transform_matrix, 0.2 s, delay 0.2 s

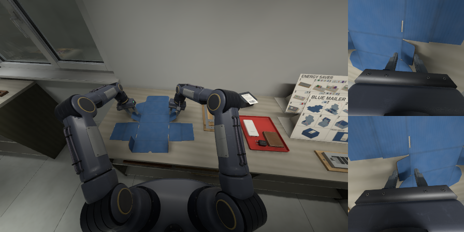R 612 2 869, 1 25 -97, 1 97 25, 45. L 614 297 869, 0 -24 -97, 1 97 -24, 44. Base. Head 0 50. Camera 50 1 1513, 64 0 -77, 0 -100 0
right matrix: -1.000 0.013 0.006 0.612 0.015 0.968 0.250 0.002 -0.003 0.250 -0.968 0.869; gripper: 0.045
left matrix: -1.000 0.006 -0.003 0.614 0.007 0.970 -0.244 0.297 0.001 -0.244 -0.970 0.869; gripper: 0.044
base: 0.000 0.000 0.000
head: 0.000 0.874

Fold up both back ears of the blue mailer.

right matrix: -1.000 0.007 0.007 0.610 0.009 0.868 0.496 0.053 -0.002 0.497 -0.868 0.886; gripper: 0.044
left matrix: -1.000 0.013 -0.003 0.612 0.013 0.867 -0.498 0.245 -0.004 -0.498 -0.867 0.886; gripper: 0.043
head: 0.001 0.874
